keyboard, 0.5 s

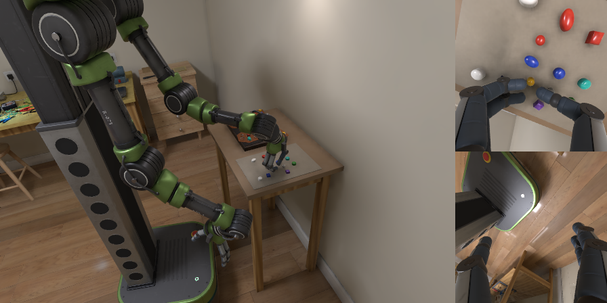R -149 874 606, -30 95 5, 80 28 -53, 126, tips 0 -75 146, 12 74 147, -12 74 147. L 133 704 856, 0 100 0, 73 0 68, 14, tips 0 16 130, 12 -15 131, -12 -15 130. Base. Camera 1505, -5 58 81, 100 9 0

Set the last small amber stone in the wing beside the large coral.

L> a1 f7 w1
